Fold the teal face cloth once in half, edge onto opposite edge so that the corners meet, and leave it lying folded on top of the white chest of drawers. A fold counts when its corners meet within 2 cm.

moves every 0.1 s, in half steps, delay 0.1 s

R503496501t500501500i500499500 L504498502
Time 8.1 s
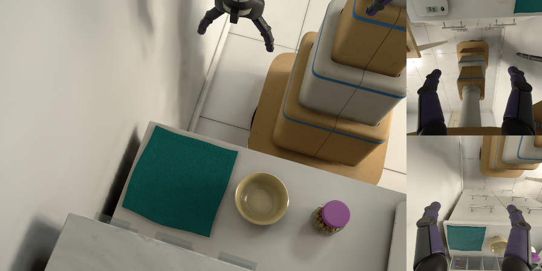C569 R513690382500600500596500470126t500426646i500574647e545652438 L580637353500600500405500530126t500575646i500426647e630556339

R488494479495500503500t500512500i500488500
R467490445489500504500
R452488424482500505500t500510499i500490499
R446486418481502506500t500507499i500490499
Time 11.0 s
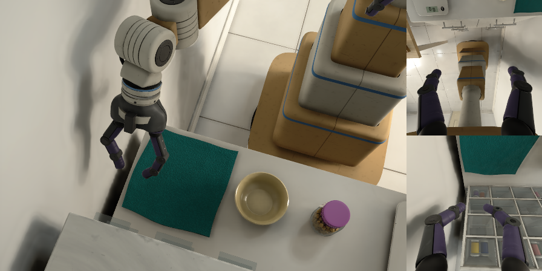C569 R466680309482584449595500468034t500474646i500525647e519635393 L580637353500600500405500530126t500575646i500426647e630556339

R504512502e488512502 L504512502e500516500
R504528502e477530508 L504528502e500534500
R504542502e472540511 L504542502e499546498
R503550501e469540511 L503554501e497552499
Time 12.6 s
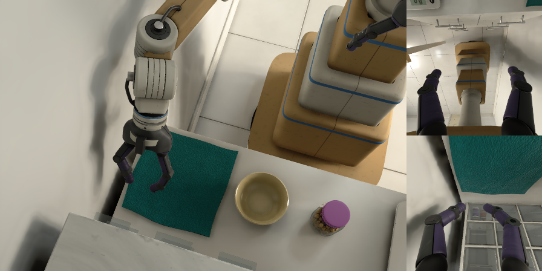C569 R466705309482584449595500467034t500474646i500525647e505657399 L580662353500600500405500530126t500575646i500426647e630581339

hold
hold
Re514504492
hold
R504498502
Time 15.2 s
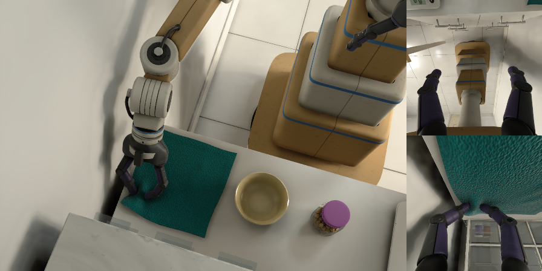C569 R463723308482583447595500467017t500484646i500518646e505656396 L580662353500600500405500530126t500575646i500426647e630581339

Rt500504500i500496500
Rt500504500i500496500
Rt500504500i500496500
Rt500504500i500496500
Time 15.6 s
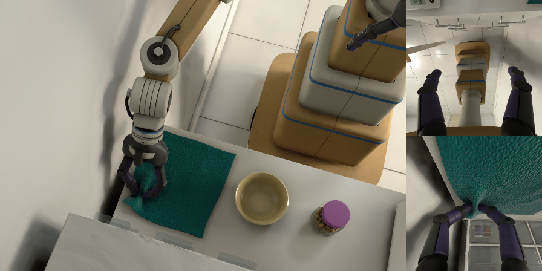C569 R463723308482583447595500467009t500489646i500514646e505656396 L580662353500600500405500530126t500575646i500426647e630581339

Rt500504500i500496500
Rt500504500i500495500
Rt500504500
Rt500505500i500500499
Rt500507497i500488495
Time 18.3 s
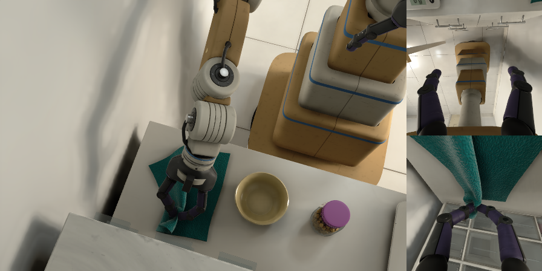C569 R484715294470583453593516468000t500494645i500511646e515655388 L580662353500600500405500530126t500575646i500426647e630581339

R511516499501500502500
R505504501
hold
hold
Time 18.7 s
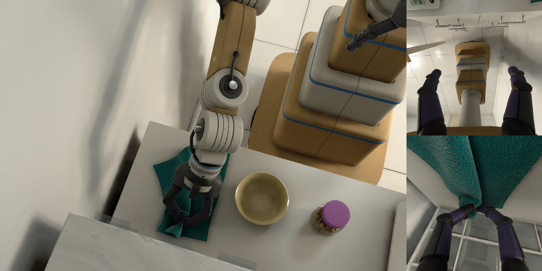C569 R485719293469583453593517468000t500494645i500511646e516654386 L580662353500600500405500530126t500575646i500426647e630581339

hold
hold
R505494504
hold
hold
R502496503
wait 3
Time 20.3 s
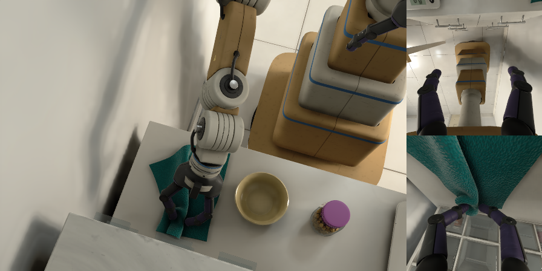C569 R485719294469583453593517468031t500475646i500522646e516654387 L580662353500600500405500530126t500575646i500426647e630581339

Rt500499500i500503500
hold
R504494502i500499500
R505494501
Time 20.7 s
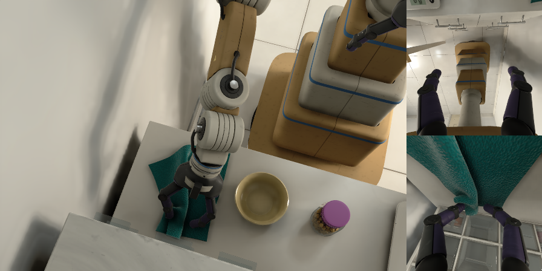C569 R486719293469583453593517468035t500474646i500526646e516654387 L580662353500600500405500530126t500575646i500426647e630581339

R508492502
R510490501
R508474509
R506454522499500498500
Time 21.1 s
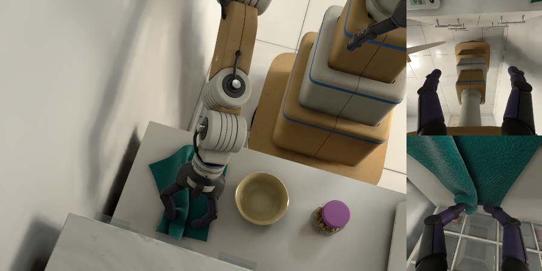C569 R487717294469583453593517468035t500474646i500525646e516655388 L580662353500600500405500530126t500575646i500426647e630581339

R501450546498500497500e493536548
R493460568498500492500
R486476584499500489500
R481484596499500487500
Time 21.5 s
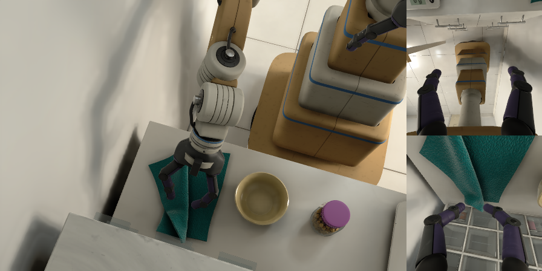C569 R486709306473583452594512468035t500474646i500525646e515664401 L580662354500600500405500530126t500575646i500426647e630581339

R481486600499500487500
R481488600499500487500
R480488599498500488500
R484490592499500489500
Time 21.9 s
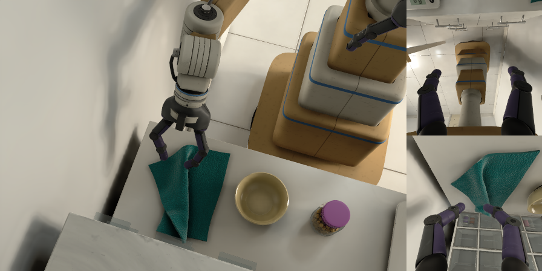C569 R482707326481585450595502468035t500474646i500525646e526672411 L580662353500600500405500530126t500575646i500426647e630581339

R489494566501500493500
R497498536501500495500
R500498516
hold
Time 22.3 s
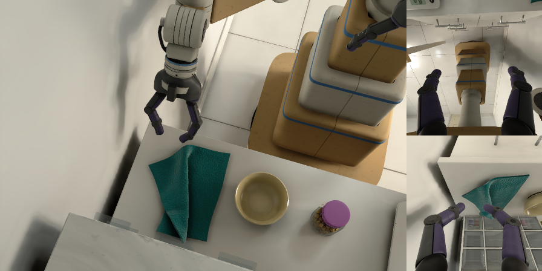C569 R480706335485585450595498468035t500474646i500525646e533672409 L580662353500600500405500530126t500575646i500426647e630581339

hold
hold
L504494502
R502498503e493492508 L504486502e500490500
Re489484518 L504476502e500480500
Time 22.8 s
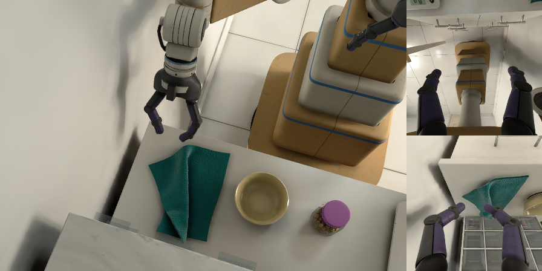C569 R480706335485585450595498468035t500474646i500525646e534672408 L580662354500600500405500530126t500575646i500426647e630581339

Re484476525 L503470501e500472500
Re481472527 L503466501e500468500
R503496501e481468527 L504462502e500466500
Re482466524 L504460502e500464500
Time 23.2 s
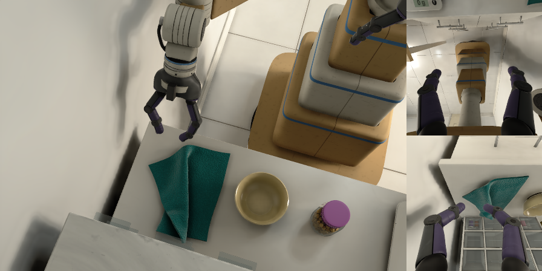C569 R480707336485586450595498468035t500474646i500525646e531666414 L580656353500600500405500530126t500575646i500426647e630574339

Re484466521 L503462501e498466501
Re487470514 L503468501e498472501
Re491476508 L504474502e498478501
L504484502e500486500
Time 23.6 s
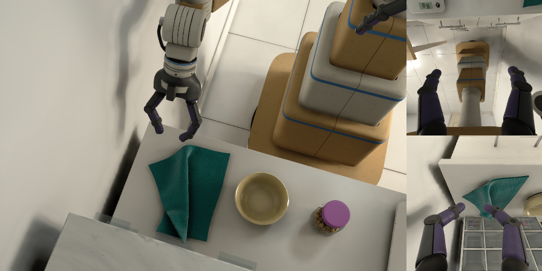C569 R480707336485586450595498468035t500474646i500525646e529660417 L580649353500600500405500530126t500575646i500426647e630568339

hold
R503494501
hold
hold
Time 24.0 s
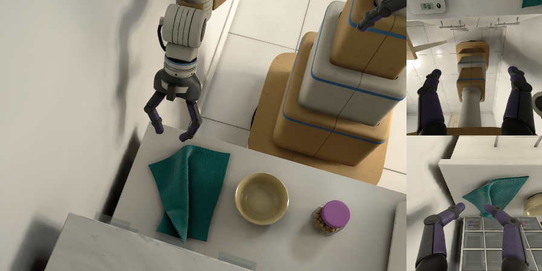C569 R480707336485585450595498468035t500474646i500525646e529659418 L580648353500600500405500530126t500575646i500426647e630567339

hold
R493514479502502499500
R483532454505504497500
R476542445506506499500
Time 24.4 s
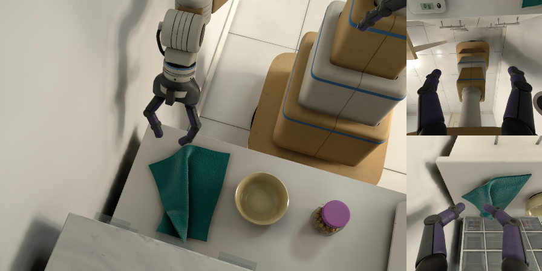C569 R478710331485586452594497467035t500474646i500525646e524658415 L580647354500600500405500530126t500575646i500426647e630567339

R476540447504508500500
R481538458504506500500
R487534468504504500500
R494528485
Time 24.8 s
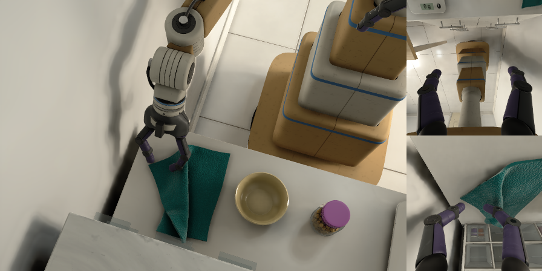C569 R474719322485588456593498463035t500474646i500525646e517653407 L580648353500600500405500530126t500575646i500426647e630567339

R497524495
R501514502
hold
hold
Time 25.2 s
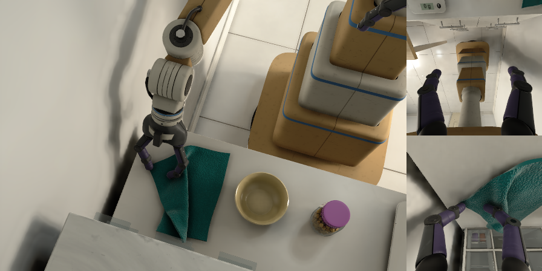C569 R473723320484588456593498462034t500475646i500525646e515650402 L580647354500600500405500530126t500575646i500426647e630567339

hold
R505500501t500504500i500496500
R507500501
R512500500i500496500
Rt500504500i500496500
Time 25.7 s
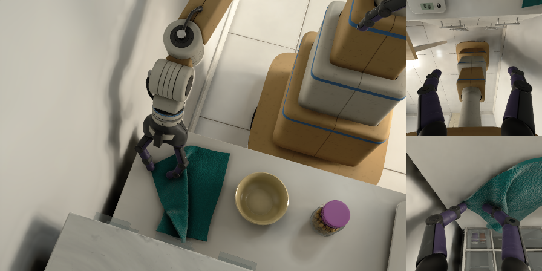C569 R473723320484588456593498462027t500478645i500522646e515650402 L580647354500600500405500530126t500575646i500426647e630567339

R510500501i500496501
R510500501t500504501i500496501
R510500501t500503500i500496500
R510502501t500504500i500495500
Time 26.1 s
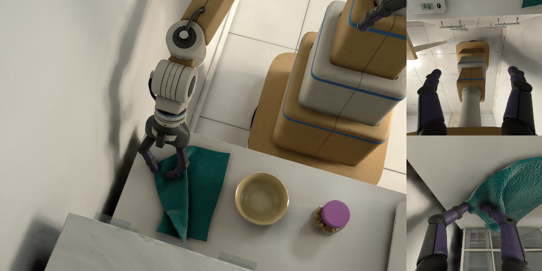C569 R474723320484588456593498462019t500482646i500517647e516650402 L580647354500600500405500530126t500575646i500426647e630567339

R510502501t500505500i500495500
R510500501i500495500
R510500501t500504500i500495500
Rt500504500i500495500
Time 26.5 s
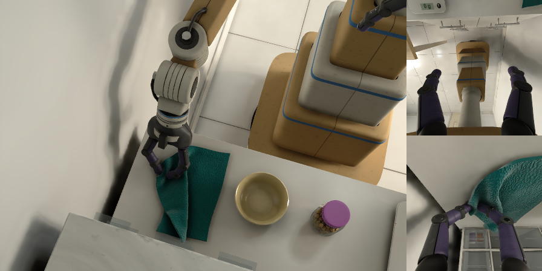C569 R475723319484588456593498462009t500487646i500513646e516650402 L580647353500600500405500530126t500575646i500426647e630567339

Rt500504500i500496500
Rt500504500i500495500
R506502503t500505500i500495500
Rt500505500i500499500
R505498501501500502500t500509496i500487494
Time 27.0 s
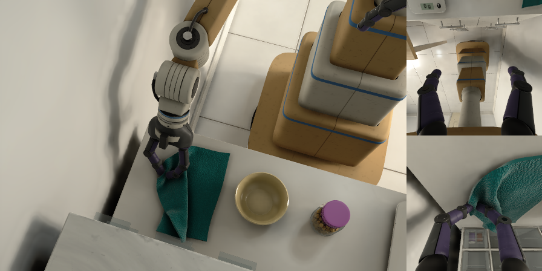C569 R476723319484588456593498462004t500490647i500510647e516650402 L580647354500600500405500530126t500575646i500426647e630567339

R512482500504494507500t500522488i500468481
R522460499504486511500t500532478i500454465
R525446500504484516500t500534476i500452461
R525444500504484516500i500453462
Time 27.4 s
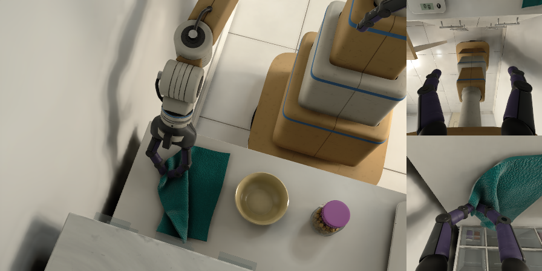C569 R478718319481588457595504468001t500492646i500509647e518652406 L580648353500600500405500530126t500575646i500426647e630567339

R524446498504482516500
R526450497505480518500
R530462499504478519500e501506513
R533472502503474521500
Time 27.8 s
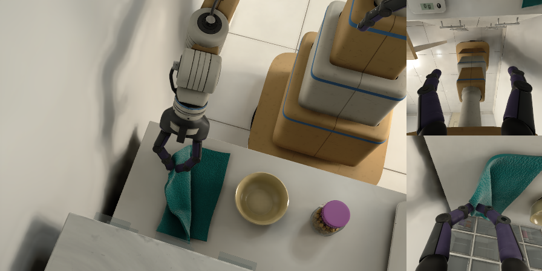C569 R483707318476587457597517481000t500492646i500509646e518654409 L580647353500600500405500530126t500575646i500426647e630567339

R537482504501472522500
R539486503500470525500
R542496506499470523500
R544504509498472522500
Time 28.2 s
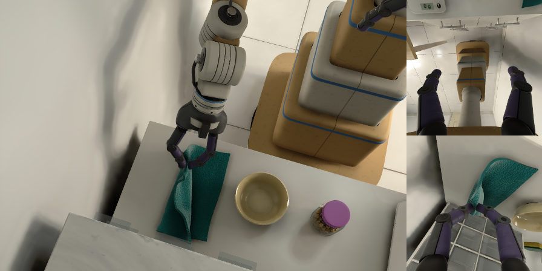C569 R490704318471583452594534501000t500492646i500508646e515655415 L580647354500600500405500530126t500575646i500426647e630567339

R546514513499474519500
R547522514499476519500t500533477
R542530517497478515500
R533536518496478514500
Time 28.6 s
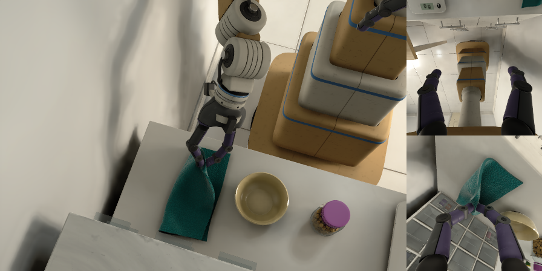C569 R499708321469578446587547517000t500492646i500508646e510654420 L580647353500600500405500530126t500575646i500426647e630567339

R523540519497480511500
R516542521498484508500
R509526516498490504500
R504508507
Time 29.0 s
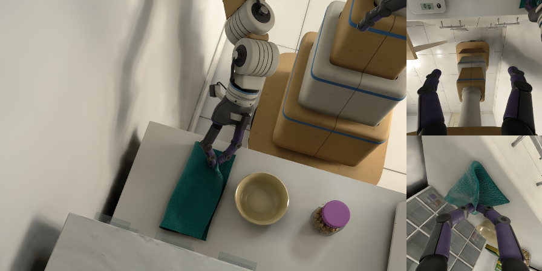C569 R503717324470575441581553527000t500492646i500508646e509654424 L580647353500600500405500530126t500575646i500426647e630567339

hold
hold
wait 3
R502496499
hold
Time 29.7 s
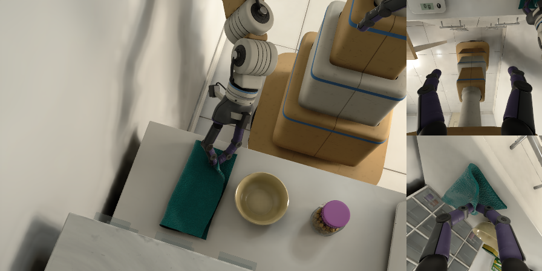C569 R503718324471575440580553527000t500492646i500508646e509654424 L580647353500600500405500530126t500575646i500426647e630567339

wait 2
Rt500529480i500458468
R504496502t500512491i500478486
R506494503t500490499i500506498
R507494505t500483501i500517501
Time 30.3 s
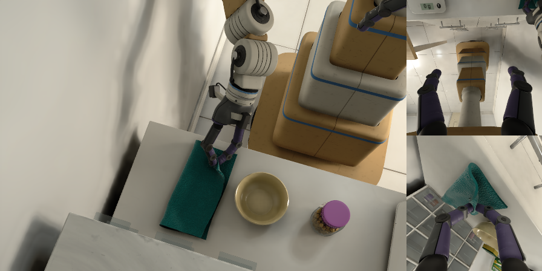C569 R503717324471575440580553527001t500490645i500508646e509654424 L580647353500600500405500530126t500575646i500426647e630567339

R508494507t500482501i500520501
R511490507t500488501
R516474507t500497500i500506500
R518458508501502497500t500501500i500500501
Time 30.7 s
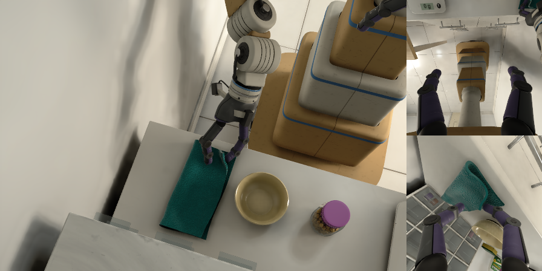C569 R505715325471575440580553527038t500472646i500527646e509654425 L580647353500600500405500530126t500575646i500426647e630567339

R517458506500508491500i500499500e508504507
R517468506499512487500t500501500i500499500
R521480504500516479500
R520490503501520477500
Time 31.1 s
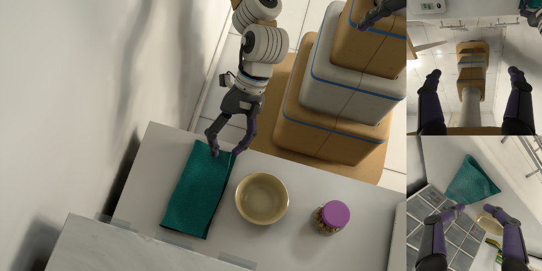C569 R509709327474578442587544521035t500474646i500526646e511656427 L580647354500600500405500530126t500575646i500426647e630567339

R519496501500522475500
R520496503500522475500
R522496502499522473500
R522496502499522473500
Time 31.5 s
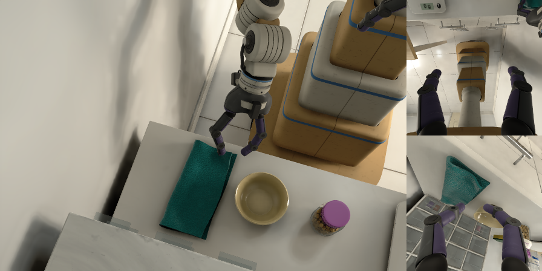C569 R513709327480582446596527506035t500474646i500526646e519659427 L580647353500600500405500530126t500575646i500426647e630567339

R520496503500520475500
R515496503502516478500
R513496502501512486500
R508498502501506493500
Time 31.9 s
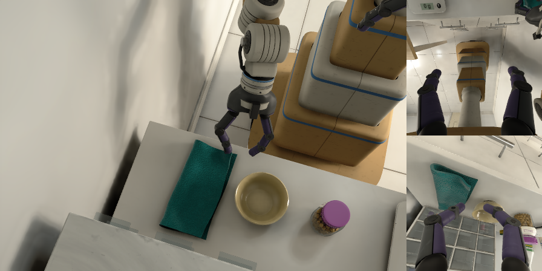C569 R516709327487584448599512494035t500474646i500526646e527660426 L580647353500600500405500530126t500575646i500426647e630567339

hold
hold
R503496501500500500500
hold
hold
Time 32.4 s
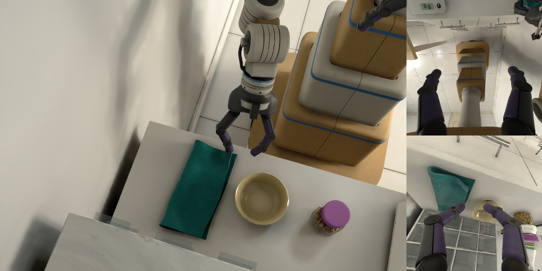C569 R517709327488585448599510493035t500474646i500526646e528661425 L580647354500600500405500530126t500575646i500426647e630567339

hold
R495518503500502488500
R491542508502502478500
R499550510502500483500e530502488
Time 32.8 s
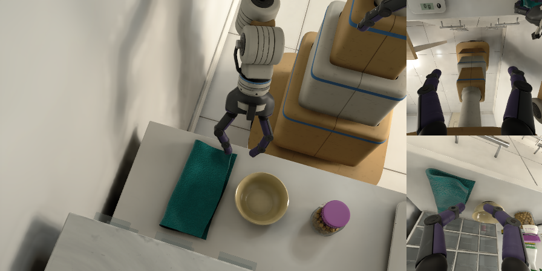C569 R515713328494586449600503492035t500474646i500526646e532661424 L580647354500600500405500530126t500575646i500426647e630567339

R507540508
R507532505
R502524503
R501512502
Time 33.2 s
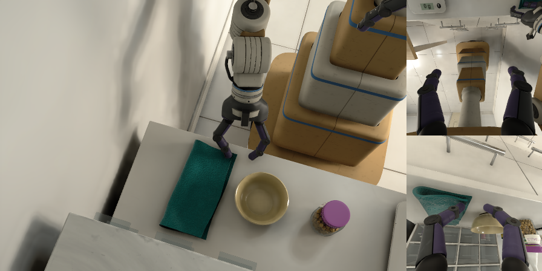C569 R516721328496586449600500493035t500474646i500526646e533661424 L580647354500600500405500530126t500575646i500426647e630567339

hold
hold
R503474501
R500452500497502499500
